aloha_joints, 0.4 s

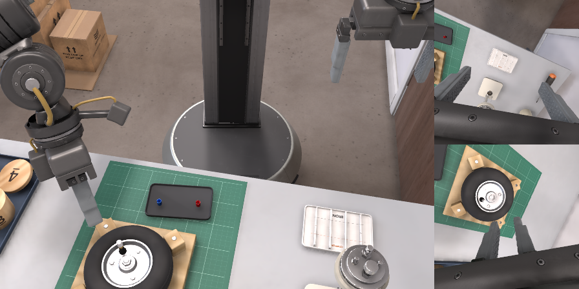R joints 88 22 -67 49 -79 -16 172, 757 -230 1006, 40 20 -89, 77 45 45, 24. L joints 128 9 -128 71 -74 45 145, 606 182 1136, 0 0 -100, 0 100 0, 110. Torso joints 718. Camera 1071 -41 1554, -62 -1 -78, 0 100 -1
[2.236, 0.161, -2.237, 1.241, -1.298, 0.787, 2.532, 1.00, 1.541, 0.376, -1.167, 0.858, -1.371, -0.273, 3.009, 0.22, 0.718]

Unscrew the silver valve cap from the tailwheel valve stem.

[2.236, 0.162, -2.236, 1.241, -1.301, 0.786, 2.532, 1.00, 1.427, 0.204, -0.692, 0.563, -1.442, -0.770, 3.017, 0.22, 0.718]
